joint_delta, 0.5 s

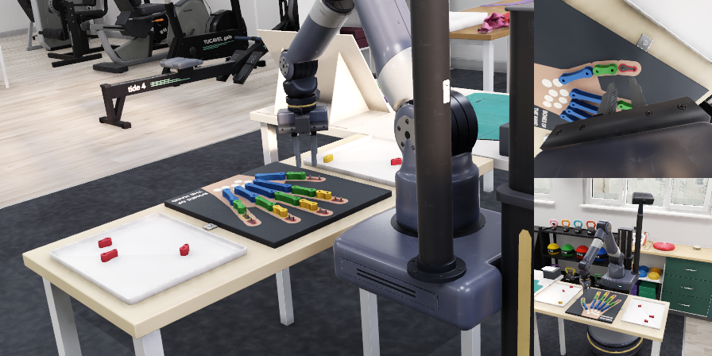R joints 11 39 91 0 50 33, 497 -79 865, 0 1 -100, -69 -72 0, 24. Torso joints 470. Base. Camera -728 968 1375, 75 -57 -32, -63 -77 -10

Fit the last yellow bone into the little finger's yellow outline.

R593604306496587621501 B500500500
